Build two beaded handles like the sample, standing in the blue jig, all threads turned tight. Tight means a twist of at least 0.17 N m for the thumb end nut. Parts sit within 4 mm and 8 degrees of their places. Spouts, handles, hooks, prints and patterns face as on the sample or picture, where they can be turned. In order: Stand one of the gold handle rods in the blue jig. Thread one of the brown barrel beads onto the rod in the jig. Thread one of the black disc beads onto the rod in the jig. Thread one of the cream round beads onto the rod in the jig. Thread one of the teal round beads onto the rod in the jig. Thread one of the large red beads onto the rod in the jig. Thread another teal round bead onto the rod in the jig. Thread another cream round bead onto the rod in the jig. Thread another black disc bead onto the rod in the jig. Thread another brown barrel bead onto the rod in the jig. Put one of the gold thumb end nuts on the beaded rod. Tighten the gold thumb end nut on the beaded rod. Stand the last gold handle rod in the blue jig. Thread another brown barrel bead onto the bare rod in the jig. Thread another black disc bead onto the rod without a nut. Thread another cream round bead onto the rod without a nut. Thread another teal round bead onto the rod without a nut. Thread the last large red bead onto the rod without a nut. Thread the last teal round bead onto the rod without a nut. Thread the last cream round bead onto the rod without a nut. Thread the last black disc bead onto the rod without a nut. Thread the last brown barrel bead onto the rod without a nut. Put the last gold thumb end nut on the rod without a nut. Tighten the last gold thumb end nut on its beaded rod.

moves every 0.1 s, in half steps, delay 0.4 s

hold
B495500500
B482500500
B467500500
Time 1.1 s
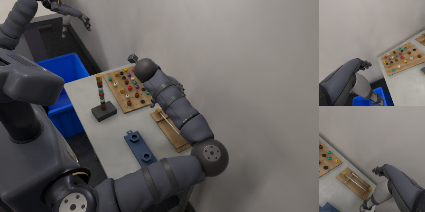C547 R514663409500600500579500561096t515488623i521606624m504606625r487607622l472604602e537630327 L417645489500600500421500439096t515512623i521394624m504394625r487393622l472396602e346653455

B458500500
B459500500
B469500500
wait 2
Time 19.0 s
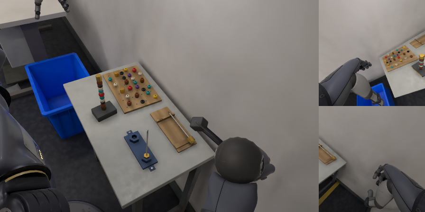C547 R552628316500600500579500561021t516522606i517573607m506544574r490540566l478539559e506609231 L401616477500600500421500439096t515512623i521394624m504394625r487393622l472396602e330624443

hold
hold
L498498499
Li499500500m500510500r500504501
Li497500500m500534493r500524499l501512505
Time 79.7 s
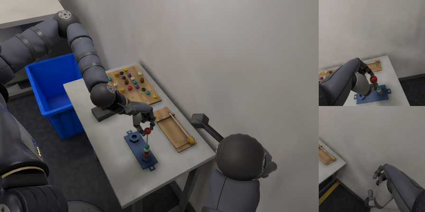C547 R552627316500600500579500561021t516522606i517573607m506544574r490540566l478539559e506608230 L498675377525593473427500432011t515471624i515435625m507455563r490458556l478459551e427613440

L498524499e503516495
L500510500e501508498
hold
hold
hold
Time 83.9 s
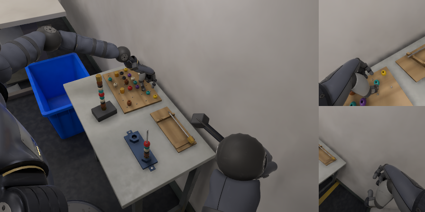C547 R552627316500600500579500561021t516522606i517573607m506544574r490540566l478539559e506607230 L498710472512596475410500456019t515477625i515430626m506456574r490459566l478461559e401632453

hold
hold
hold
Lt500494500i500506500
hold
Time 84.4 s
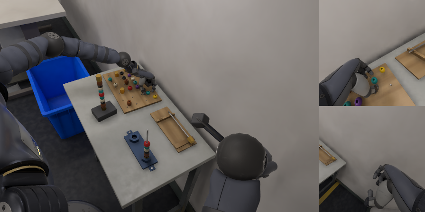C547 R552627316500600500579500561021t516522606i517573607m506544574r490540566l478539559e506607230 L499716473512596475410500456019t515477625i515430626m506456574r490459566l478461559e402637451

Li500506500
Lt500495500i500506500
Lt500495500i500506500
Lt500498499i500503499
Lt500494498i501507498m500500499r500500499l501499499
Lt501491497i502509497m500500497r500500497l501499497
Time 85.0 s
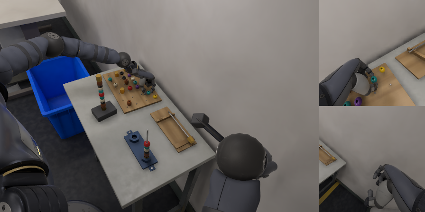C547 R552627316500600500579500561021t516522606i517573607m506544574r490540566l478539559e506607230 L499716473512596475410500456010t515471625i515436626m506456574r490459566l478461559e402637451

L500494497
L500478497t501490497i501510497m500500497r500500497l501500497
L500458483m500500497r500500497e489454512
L500442458500496500500t501491498m500500497l500500498
L498438434500494500500m500500497r500500497l500500498
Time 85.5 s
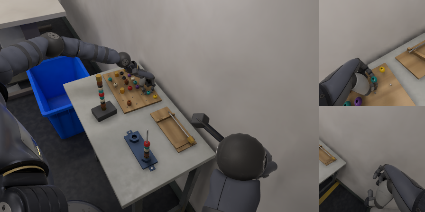C547 R552627316500600500579500561021t516522606i517573607m506544574r490540566l478539559e506607230 L499716473512596475410500456008t515470624i516438626m507456572r490459564l479460557e402637451

L495448413500492500500e486428510
L496454406500492500500m500500497r500500497l500499498e485454507
L497456404498490499500e485476507
L499454406497490500500m500500497r499499498l500499498e490488503
L499452406499490502500e500490500
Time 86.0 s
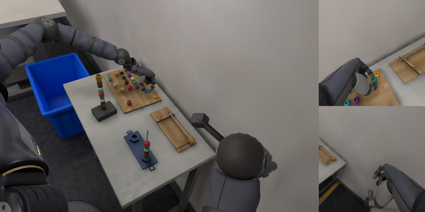C547 R552627316500600500579500561021t516522606i517573607m506544574r490540566l478539559e506607230 L498703459513596476412500453008t515470624i515438626m507456568r491460560l479460554e399620455

L499456406500492500500m500499498r500499499l500499499e506492499
L500456404500492500500e515490496
L500454404500492500500r500499499e525486493
L497456404499492502500e535484488
L499454406497492500500e538480488
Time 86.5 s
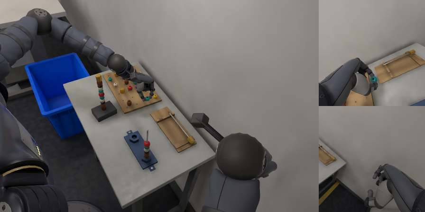C547 R552627316500600500579500561021t516522606i517573607m506544574r490540566l478539559e506607230 L497690434515596478416501446008t515470624i515438626m507455564r490459557l478459551e397616455

L499454406498492499500e547480482
L497456404500490500500e556480476
L497456404499490502500e560476471
L497456407499492502500
L498458410502494501500
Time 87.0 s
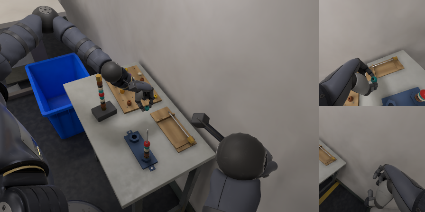C547 R552627316500600500579500561021t516522606i517573607m506544574r490540566l478539559e506607230 L497678408518596478421501439009t515470624i515438626m507455563r490458556l478458551e407611452

L497464424500494500500
L497476449
L500488473500498500500
L500494490
L500498497
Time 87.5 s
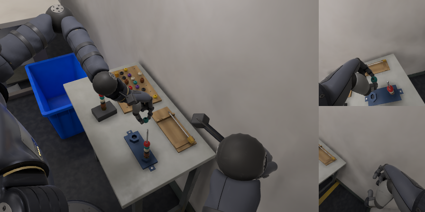C547 R552627316500600500579500561021t516522606i517573607m506544574r490540566l478539559e506608230 L496667384519596480426501433009t515470624i515438626m507455563r490458556l478458551e423606443

hold
hold
hold
L505500496
L510502490
L510502485
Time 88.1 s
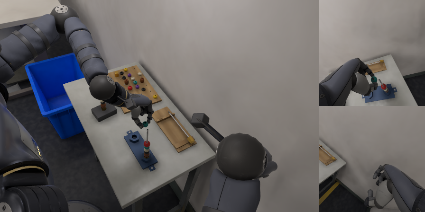C547 R552627316500600500579500561021t516522606i517573607m506544574r490540566l478539559e506608230 L496665380519596480426501432009t515470624i515438626m507455563r490458556l478458551e426605441

L509502487502500501500e516496487
L506504492e513496489
L502508497e506500495
L499514502
L499520502t502490498i501509498m500500499r500499499
L499542502
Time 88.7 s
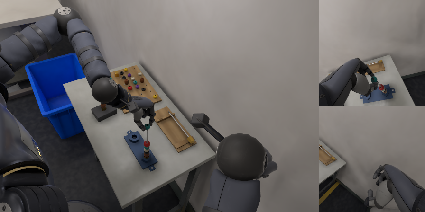C547 R552627316500600500579500561021t516522606i517573607m506544574r490540566l478539559e506607230 L498665378518596481426501432009t515470624i515438626m507455563r490458556l478458551e429604438

L500564500
L500576500e511540495
L500572500
L498552499
L498530499
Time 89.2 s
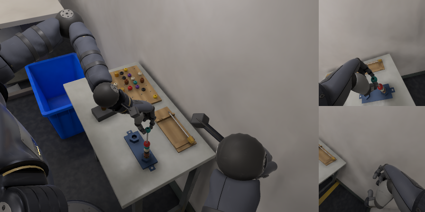C547 R552627316500600500579500561021t516522606i517573607m506544574r490540566l478539559e506607230 L498673378518596481426501432008t515469625i515438626m507455562r490457556l478458551e430611438

hold
L500502500
hold
hold
Lt500493498i501507498
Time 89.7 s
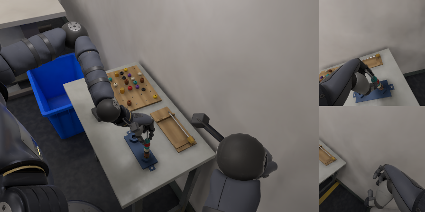C547 R552627316500600500579500561021t516522606i517573607m506544574r490540566l478539559e506607230 L498687378518596481426501432008t516469625i515438626m507455562r490457556l478458551e432617437

Lt500498499i500503499
Lt500501500i500499500
L498500503t500502500i500498500
L490490510t500503500i499497500
L483480524500498500500t500504500i499496500
L476476551500494497500t500506500i500493500m500501505r500502504l500502504e456478535
L472480581500490497500t500504500m500501504r500501504l500501503e436478545
L476496599498486499500t500502500m500501508r500502507l501502506e428490547
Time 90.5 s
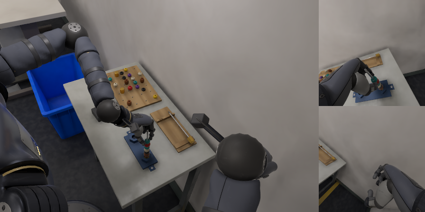C547 R552627316500600500579500561021t516522606i517573607m506544574r490540566l478539559e506607230 L498687378518596481426501432011t515472625i515436626m507455562r490457556l478458551e431617438

L486512606498484499500i500500499m499501507e428502542
L492522607498482499500m499500506r500500504l500500503e433508536
L494522609500482497500m500500502r500500502l500500502e439510527
L494520609500482497500m500500502r500500502l500500502e441508524
L491520609500480497500e443508521
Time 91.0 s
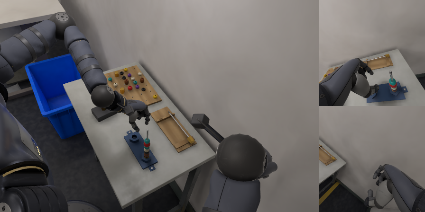C547 R552627316500600500579500561021t516522606i517573607m506544574r490540566l478539559e506608230 L492683394521596482431501427020t515477625i515429626m507456568r490459560l478460555e418613446

L491520609500480497500e448510517
L492522607500482497500r500500501e456512513
L492522607500482497500e459510510
L492522607500480497500e471508506
L492520607500480497500
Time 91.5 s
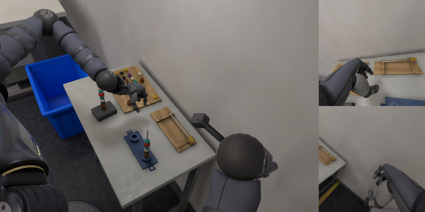C547 R552627316500600500579500561021t516522606i517573607m506544574r490540566l478539559e506607230 L491688423526595484445502417019t515477625i515429625m506457574r490460565l479461559e402616454

L492520607500482497500
L492520607498482496500
L492520607498480496500e497508500
L492520607500480497500
L492518607500482497500
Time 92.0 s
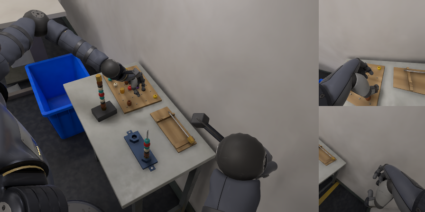C547 R552627316500600500579500561021t516522606i517573607m506544574r490540566l478539559e506607230 L489695456531594489462502408019t515477625i515429625m506457574r490460566l479461560e391619456

L492520607500482497500
L492520607500480497500e526514494
L493522603500482497500
L495520597500484497500
L495524565500488500500
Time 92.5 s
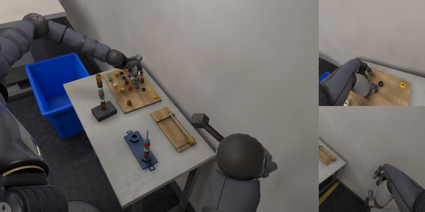C547 R552627316500600500579500561021t516522606i517573607m506544574r490540566l478539559e506608230 L487700485535593493478501402019t515477625i515429625m506457574r490460566l479461560e392623456

L498524533500492500500
L499518512
hold
hold
hold
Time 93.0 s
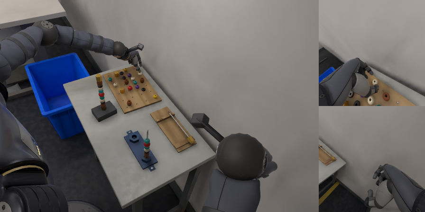C547 R552627316500600500579500561021t516522606i517573607m506544574r490540566l478539559e506607230 L486706508537593496491500400019t515477625i515429625m506457574r490460566l479461560e399628454

hold
L501512498
L502524497
L501532498
L500532500
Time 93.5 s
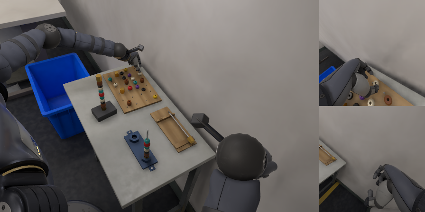C547 R552627316500600500579500561021t516522606i517573607m506544574r490540566l478539559e506607230 L486708510537593497493500400019t515477625i515429625m506457574r490460566l479461560e400630453

L497526500
L498518499
L500508500
hold
hold
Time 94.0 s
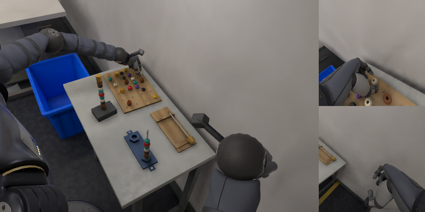C547 R552627316500600500579500561021t516522606i517573607m506544574r490540566l478539559e506607230 L486715509537593497493500400019t515477625i515429625m506457574r490460566l479461560e402633452

hold
Lt500494500i500504500
hold
Lt500494500i500504500
Lt500495500i500504500
Lt500495500i500504500
Lt500495500i500504500
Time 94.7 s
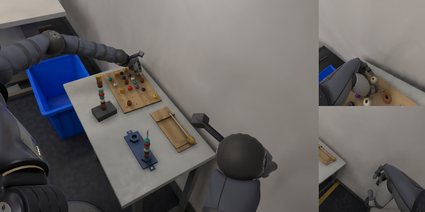C547 R552627316500600500579500561021t516522606i517573607m506544574r490540566l478539559e506607230 L486716509537593497493500400016t515474625i515431625m506457574r490460566l479461560e403635451

Lt500498499i500502499
Lt500495498i501506498m500500499r500500499l500500499
Lt500492497i501509497m500500497r500500497l501500497
Li501508498
L500490497m500500497r500500497l501499497
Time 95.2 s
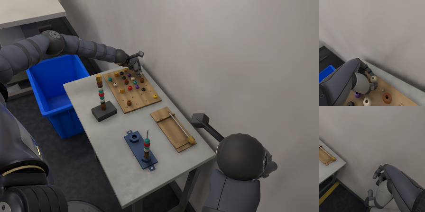C547 R552627316500600500579500561021t516522606i517573607m506544574r490540566l478539559e506607230 L486716509537593497493500400008t515468625i515435626m506457574r490460566l479461560e403635451

L501474496m500500497r500500497l501500498
L502456480500504500500m500500497l500500498e478464514
L504446446500510500500m500500497r500500497l500500498e466454520
L506448419500514500500e456454517
L509456401500516500500m500500497r499500497l500499498e459466513
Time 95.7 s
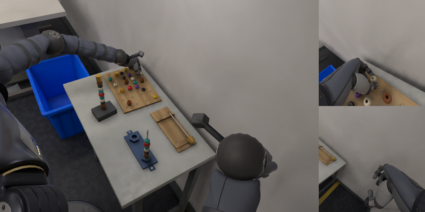C547 R552627316500600500579500561021t516522606i517573607m506544574r490540566l478539559e506607230 L486715509537593497493500400007t515468624i515436625m506457571r490460563l479460556e402634452

L509462394500518500500e471472509
L509462394500520500500m500500497r500499498l500499498e478474507
L509464394500520500500e482476504
L509464394497518500500
L509464394497518500500m500499499r499499499l500499499
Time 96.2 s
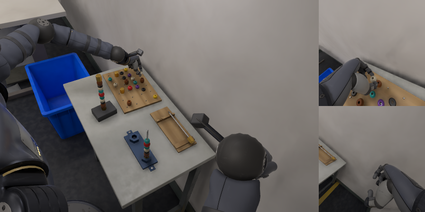C547 R552627316500600500579500561021t516522606i517573607m506544574r490540566l478539559e506607230 L487702490537593494482500402007t515468624i515436625m506457566r490460559l479460553e392623456

L511464395500518500500
L511464395500518500500e510482500
L509464394497518500500m500499499r500498499e518480496
L509464394499518502500e522478496
L509464394500520500500e526482494
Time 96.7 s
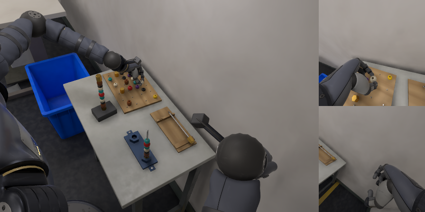C547 R552627316500600500579500561021t516522606i517573607m506544574r490540566l478539559e506607230 L489693464536593488467500405007t515468624i515436625m506456564r490459557l478459551e390619457

L511464395500520500500e532480493
L509466394499518502500e540486489
L511462395498518499500e544480487
L508466395500518500500
L511462395500518500500
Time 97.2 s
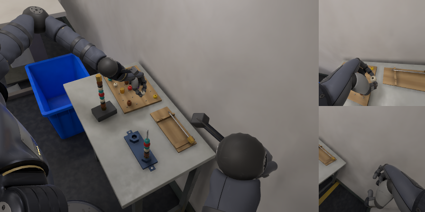C547 R552627316500600500579500561021t516522606i517573607m506544574r490540566l478539559e506608230 L492683433533593482450501413008t515468624i515436625m506455562r490457556l478458551e396613455

L509466394499518502500e556480476
L510464397499518502500e557474472
L510464397500518500500e562478465
L509470415500514500500e551482470
L505480442498510499500e533486477
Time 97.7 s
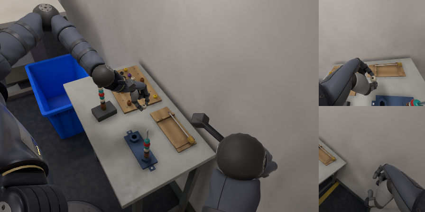C547 R552627316500600500579500561021t516522606i517573607m506544574r490540566l478539559e506607230 L494673404529593477436500423008t515468624i515436625m506455562r490457556l478458551e410608450

L503488468498506499500e518494488
L500494486
hold
L498500499
hold
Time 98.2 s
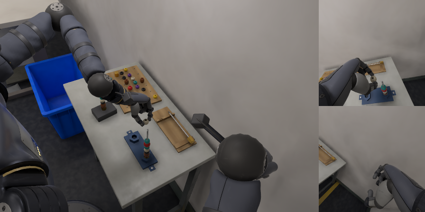C547 R552627316500600500579500561021t516522606i517573607m506544574r490540566l478539559e506607230 L496666382526593473427500431008t515468624i515436625m506455562r490457556l478458551e422604443

hold
hold
hold
L503502495
L508502489503500500500
L510502483
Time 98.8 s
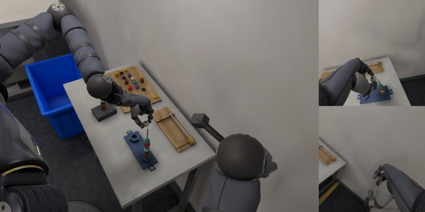C547 R552627316500600500579500561021t516522606i517573607m506544574r490540566l478539559e506607230 L496665380526593472427500432008t515468624i515436625m506455562r490457556l478458551e422604443

L509502484503500500500
L504506491
L501508498
L499512502
L500518500
L500532500e505512496
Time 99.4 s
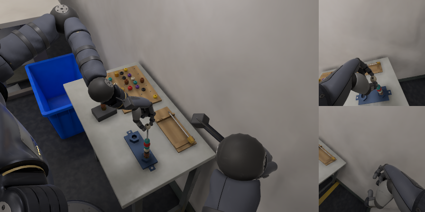C547 R552627316500600500579500561021t516522606i517573607m506544574r490540566l478539559e506607230 L498666377526593474427502432008t515468624i515436625m506455562r490457556l478458551e426605440

L500548500
L500558500
L499558502
L499542502
L500524500
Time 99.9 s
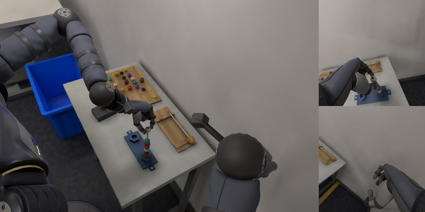C547 R552627316500600500579500561021t516522606i517573607m506544574r490540566l478539559e506608230 L498672377526593474427502432007t515468624i515436625m506455562r490457556l478458551e427609440

L498510499
hold
hold
hold
Lt501494499i500505499
